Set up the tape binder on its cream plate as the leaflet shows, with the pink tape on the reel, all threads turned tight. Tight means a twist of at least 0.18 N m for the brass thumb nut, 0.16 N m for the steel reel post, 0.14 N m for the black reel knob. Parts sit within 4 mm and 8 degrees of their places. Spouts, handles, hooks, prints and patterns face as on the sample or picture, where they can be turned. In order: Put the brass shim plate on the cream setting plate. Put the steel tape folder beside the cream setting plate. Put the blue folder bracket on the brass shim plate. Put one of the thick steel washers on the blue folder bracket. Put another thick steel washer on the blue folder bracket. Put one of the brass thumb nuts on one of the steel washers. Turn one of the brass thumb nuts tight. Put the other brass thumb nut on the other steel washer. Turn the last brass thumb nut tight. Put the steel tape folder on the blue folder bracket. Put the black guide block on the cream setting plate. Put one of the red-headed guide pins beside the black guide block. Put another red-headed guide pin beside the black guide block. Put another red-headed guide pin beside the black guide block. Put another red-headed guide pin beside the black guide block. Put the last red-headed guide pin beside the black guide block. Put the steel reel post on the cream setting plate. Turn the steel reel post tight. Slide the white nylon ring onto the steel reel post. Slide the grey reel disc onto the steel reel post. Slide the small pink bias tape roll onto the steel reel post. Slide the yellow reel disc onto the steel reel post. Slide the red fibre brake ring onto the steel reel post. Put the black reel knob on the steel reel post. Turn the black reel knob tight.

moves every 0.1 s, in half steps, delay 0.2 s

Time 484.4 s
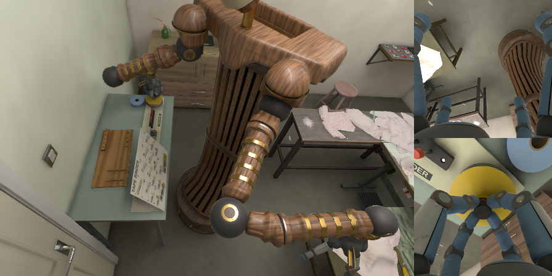C552 R425809583500600500516500599023t500478678i522500678m500521678r479500678e395697493 L631716296500600500409500459195t500610679i610500679m500390679r390500679e529656301

R502496501500584500500
R501496503500556500500i484501491
R501496503501540498500e491474514
R501496503501536498500t500512494m497483491r516498492
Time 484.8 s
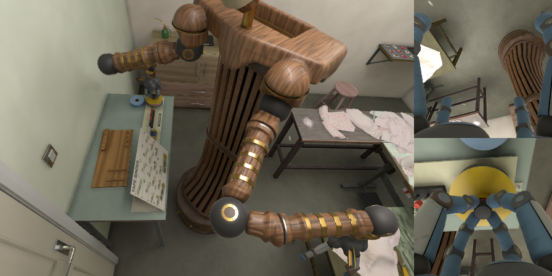C552 R425809583500600500576501565023t500478678i522499678m501521678r479501678e390685502 L631716297500600500409500459195t500610679i610500679m500390679r390500679e529656301

R501496503500536500500
R501496503500538500500i483503491r516496492
R501498503500538500500e495476515
R501498503500536500500i483506491m494483490r516494491
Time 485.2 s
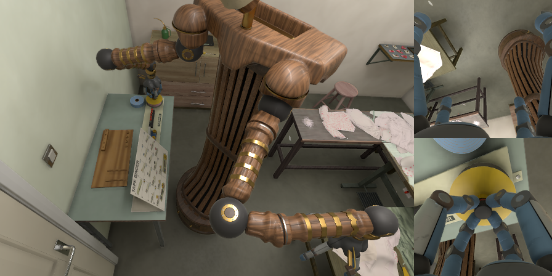C552 R425809583500600500591500542024t500478678i522498678m503521678r479503678e389680505 L631716296500600500409500459195t500610679i610500679m500390679r390500679e529656301

R501498503500536500500i484507491m492483490r516492490
R502498501500538500500i485508491r517490490
R502496501502538501500i485509492m491483491r517489491
R502496501502536501500i486508493m490484491r518488491
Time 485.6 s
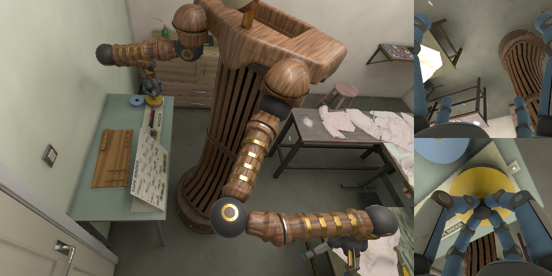C552 R425809583500600499599500515023t500478678i521498677m504521678r478505678e388676509 L631716297500600500409500459195t500610679i610500679m500390679r390500679e529656301

R502496501500536500500e499502493
R502496501500538500500i486509493m489483491r517489491
R502498501500528500500i486510492r517488490
hold
